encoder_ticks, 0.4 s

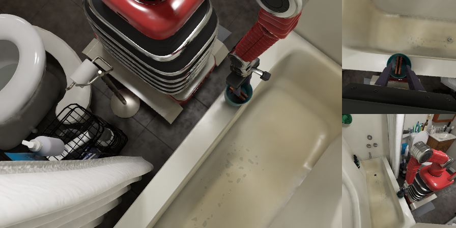R joints -1 57 127 3 -19 1, 459 3 532, 26 -1 -97, -5 -100 0, 47. Camera 412 -389 1749, -8 11 -99, 78 63 0
2036,2701,3490,2085,1830,2059,47

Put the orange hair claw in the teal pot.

2034,2597,3562,2094,1863,2052,75
